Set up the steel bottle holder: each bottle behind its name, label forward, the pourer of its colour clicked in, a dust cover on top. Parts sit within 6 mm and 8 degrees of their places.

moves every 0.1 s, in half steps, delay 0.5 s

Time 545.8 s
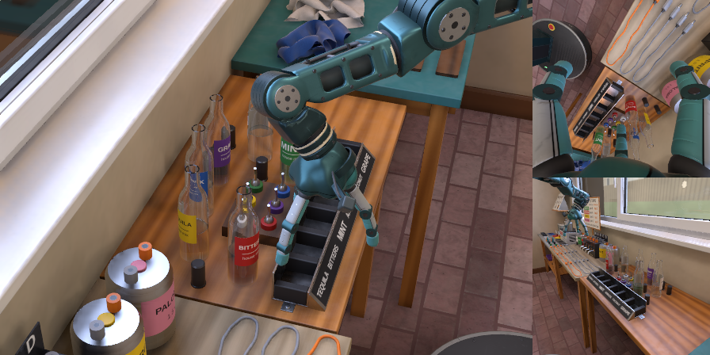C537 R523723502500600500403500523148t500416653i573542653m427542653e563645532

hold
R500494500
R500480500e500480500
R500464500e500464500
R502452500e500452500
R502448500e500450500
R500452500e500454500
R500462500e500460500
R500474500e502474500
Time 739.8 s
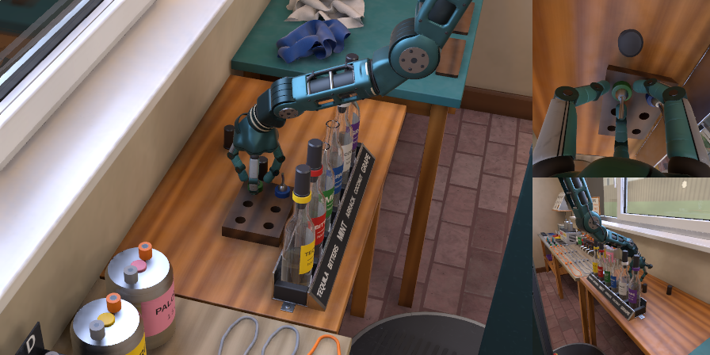C537 R501787616500600500582500443037t500473652i524514652m477513652e570693595

Rt500510495i486492493m514492492
Rt500520489i474485483m526485482
Rt500523487i470483480m529483480
Rt500522488i471483481
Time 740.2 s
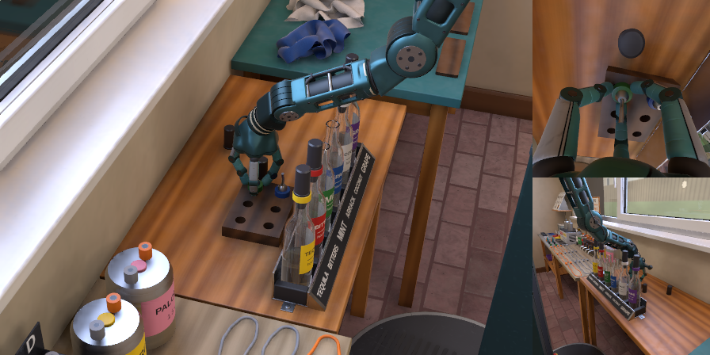C537 R501787616500600500582500443029t500478653i521512653m481511653e570693595

R500496500t500522488i471483481
R500476502i470483480m529483480
R500452500t500523488
R502426499t500523487i469482479m530483479
R505406497t500525486i467481477m532482477
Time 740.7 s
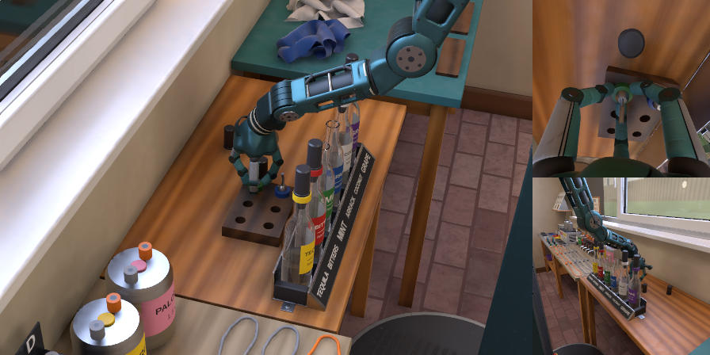C537 R501787616500600500582500443025t500480651i520511651m483510651e570693595

R511400490500496500500
R519404480500494500500
R530408471499492498500
R540412465499490498500
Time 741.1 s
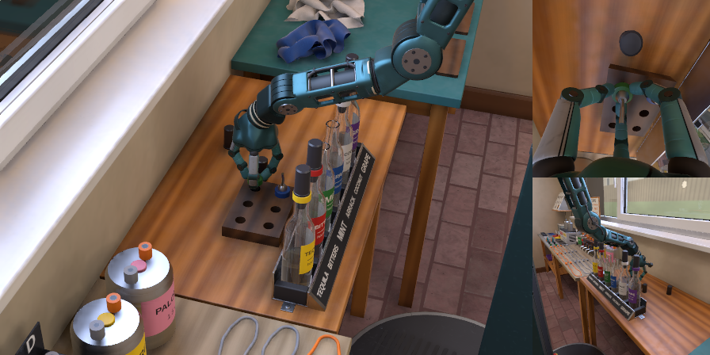C537 R501780616500600500582500443025t500480651i520511651m483510651e576695594

R546418458500488498500
R549424455500488498500
R554430450499490498500
R559438445499490498500
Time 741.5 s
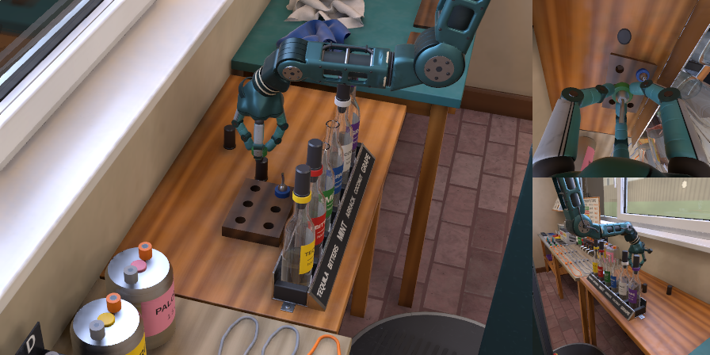C537 R505756612499600500584501446025t500480651i520511651m483510651e586697592

R564452442499488498500
R567466441499486498500
R557484448500488498500
R541498461500492498500
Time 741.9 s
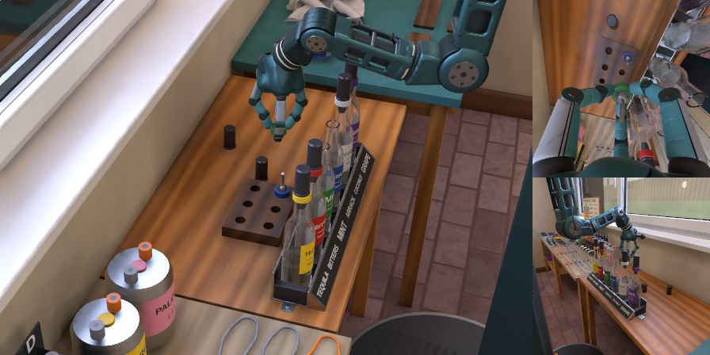C537 R514740603499600500588501453025t500480651i520511651m483510651e596698590

R521504481
R506502493
R500500500498500500500
hold
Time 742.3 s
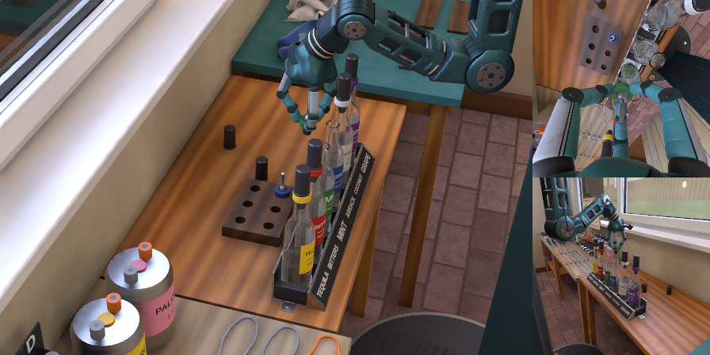C537 R529730590499600501593501462025t500480651i520511651m483510651e607698591

hold
Rm532483478
hold
hold
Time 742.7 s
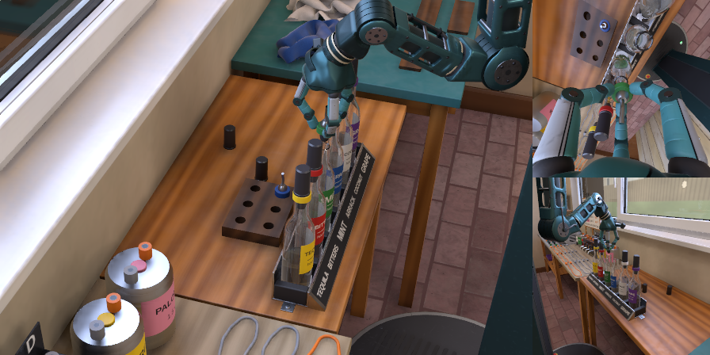C537 R532731587500600500593500464025t500480651i520511651m483510651e609698592

R497520497
R497536495
R499538498m532483478
R500532500m532483478
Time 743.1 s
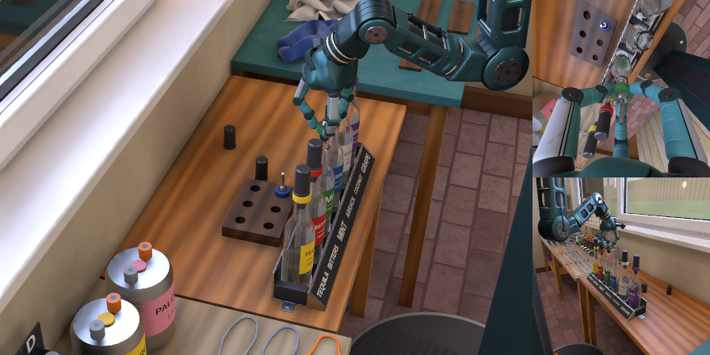C537 R532731587500600500593500464025t500480651i520511651m483510651e609698592

R502520500m532483478
Rm532483478
Rm532483478
Rm532483478
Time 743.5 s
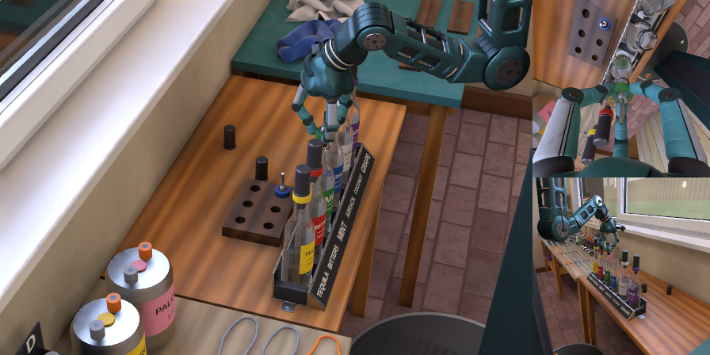C537 R532736586500600500593500464025t500480651i520511651m483510651e610697592

Rm532483478
Rm532483478
R500502500m532483478
R500508500m532484478
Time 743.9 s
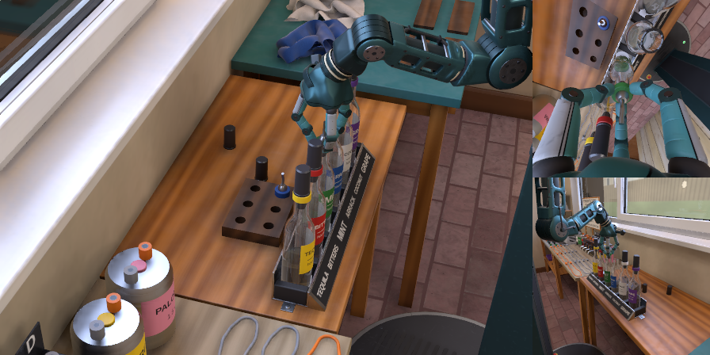C537 R532739586500600500593500464025t500480651i520511651m483510651e611697592

R500516500m532484478
R500522500m532484478
R500526500m532484478
R500526500i468481478m532482477
R500524498
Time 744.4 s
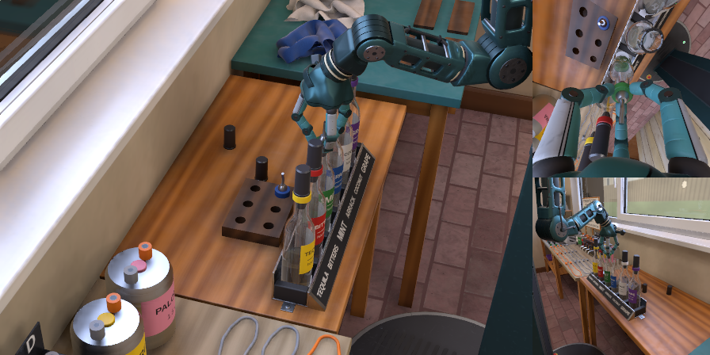C537 R532739586500600500593500464025t500480651i520511651m483510651e612697592

R500512498
R500498500
R500490500
R500482500
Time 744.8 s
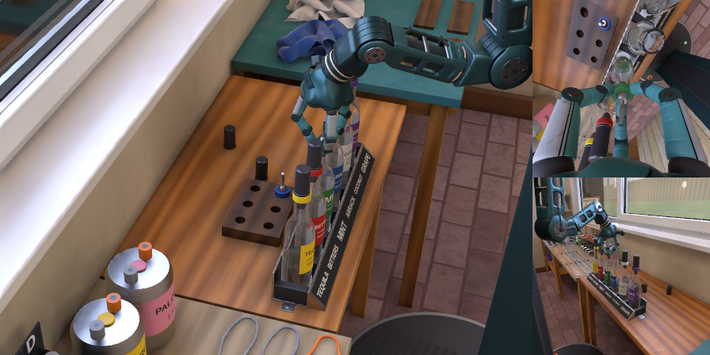C537 R532740587498600500593502464025t500480651i520511651m483510651e612697592

R500482498
hold
hold
R500496502
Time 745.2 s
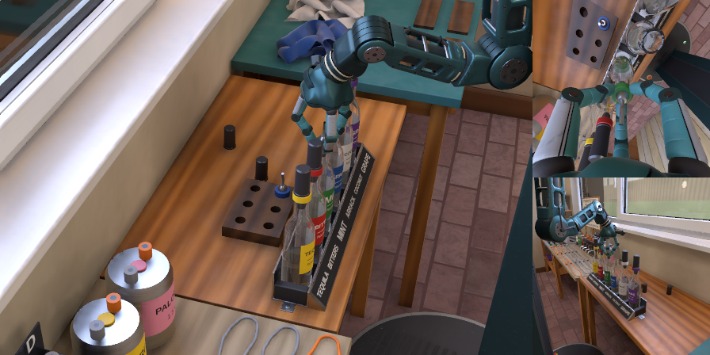C537 R532739587500600500593500464025t500480651i520511651m483510651e611697592

hold
hold
hold
hold
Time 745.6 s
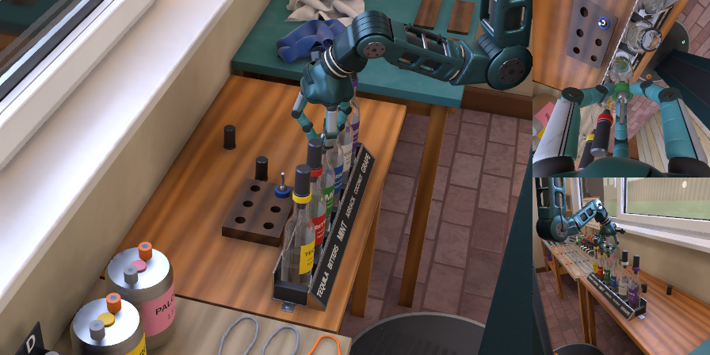C537 R532737586500600500593500464025t500480651i520511651m483510651e611697592

hold
hold
hold
hold
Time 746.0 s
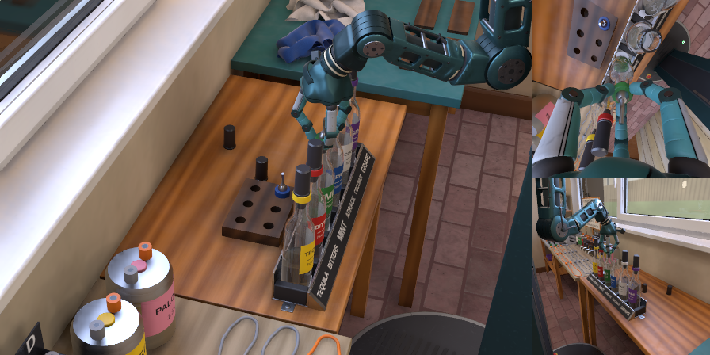C537 R532737587500600500593500464025t500480651i520511651m483510651e611697592

hold
hold
hold
R500502500
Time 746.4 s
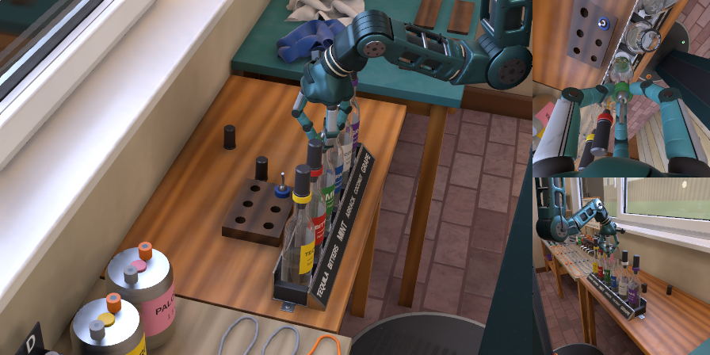C537 R532737587500600500593500464025t500480651i520511651m483510651e611697592

R501506502
R501510502
R500512500
R500508500
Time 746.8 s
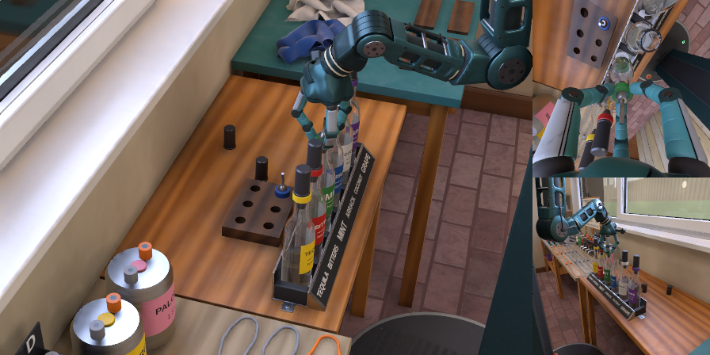C537 R532737587500600500593500464025t500480651i520511651m483510651e611697592

hold
hold
hold
R500502500t500519491i474485485m525485484
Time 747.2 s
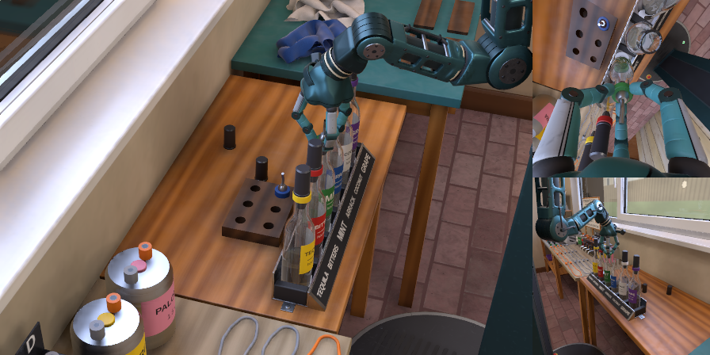C537 R532739587500600500593500464025t500480651i520511651m483510651e612697592

Rt500507497i491495496m509495496
Rt500499500i500500501m499500500
R500502500t500499500i501500500
Rt500498500i501501500m499501500
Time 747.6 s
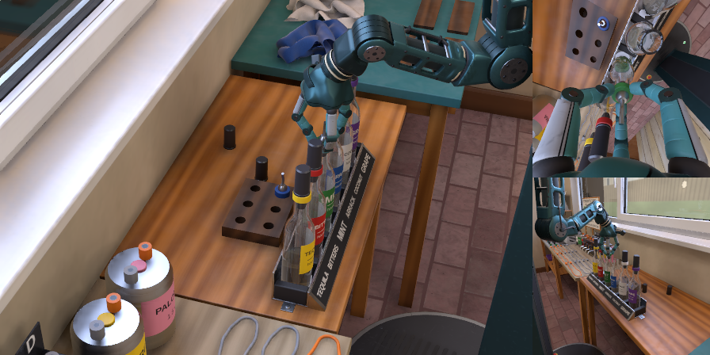C537 R532739587500600500593500464025t500480651i520511651m483510651e612697592

Rt500498500i501501500m499501500
Rt500494500i505503500m494503500
Rt500489500i510506500m489507500
Rt500490501i510506500
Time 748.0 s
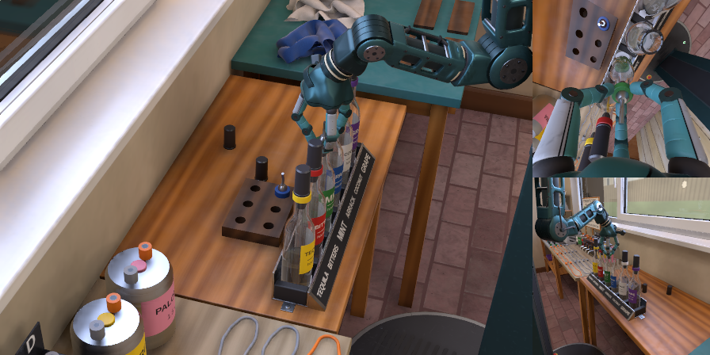C537 R532739587500600500593500464028t500479651i521512652m481511652e612697592

Ri505503501m494504501
R500496500t500502501i497498501m502499501
R500474500i496498500
R500446500i495497500m504498500
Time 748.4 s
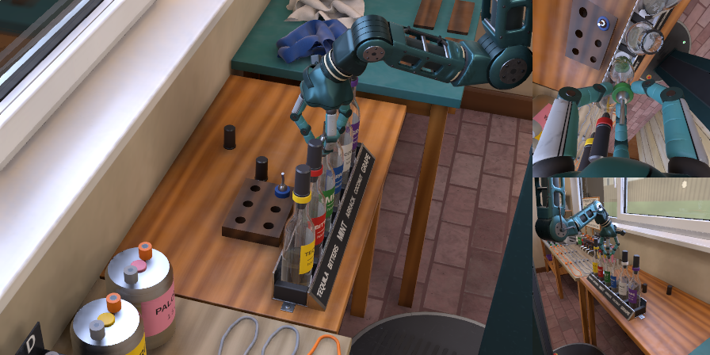C537 R532739587500600500593500464040t500472652i526515652m476514652e612697592

R500424502t500503499i496497499m504498499
R497416505500502500500t500501500i498499500m501500500
R488422522500508500500
R478436540500516498500t500499500
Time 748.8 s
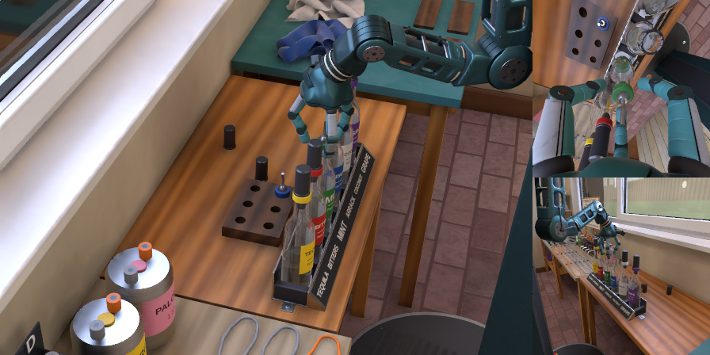C537 R532737587500600500593500464048t500469653i529517653m472516653e611697592

R465452563500524498500
R455466581500528498500
R450482592500528498500
R449496596502526500500
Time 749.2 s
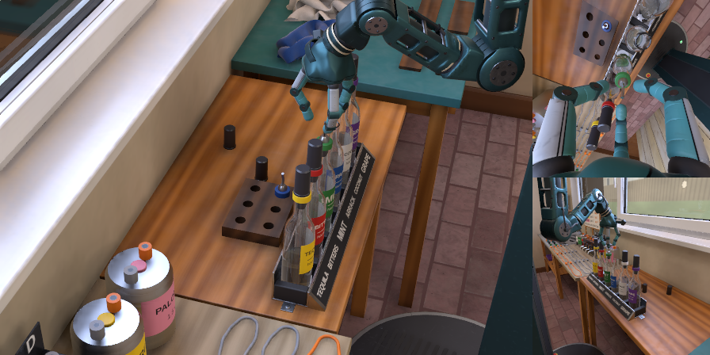C537 R532722588499600500593501462042t500471652i526515652m475515652e603698591

R449508596502522500500
R449516596502520500500
R449520594502522500500
R447522594502522500500
